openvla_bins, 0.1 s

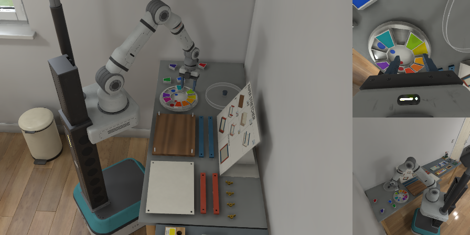R 69 -178 2118, -7 83 55, 93 26 -26, 62. Base. Camera 1414, 1 -72 -69

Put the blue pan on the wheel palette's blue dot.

122 114 145 136 115 113 143 128 128 128
